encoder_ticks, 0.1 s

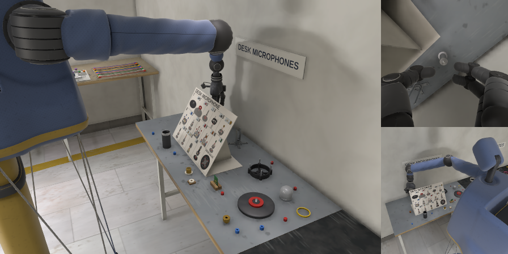R joints 84 5 -105 61 -70 1 112, 915 81 125, 5 4 -100, 82 56 7, 36, tips 0 -30 159, 15 28 160, -15 28 160. Torso joints 866. Base. Camera -54 -1106 797, 49 74 -45, 82 -56 -3
3007,2108,854,2742,1251,2057,3328,36,0,-30,159,15,28,160,-15,28,160,866,0,0,2048

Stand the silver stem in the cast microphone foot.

2997,2103,852,2732,1262,2050,3323,36,0,-30,159,15,28,161,-15,28,161,866,0,0,2048
